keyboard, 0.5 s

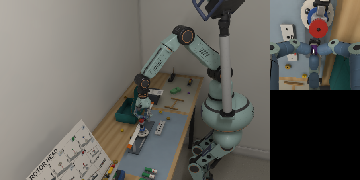R 5 924 1318, 1 100 -1, -68 1 73, 12, tips 0 -16 132, 11 7 132, -13 5 132. Base. Camera 1040, -3 48 88, 100 6 0

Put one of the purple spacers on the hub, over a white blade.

> d2 r24 w4 e1 z13 thumb 0 -9 2 index 10 6 2 middle -9 7 2
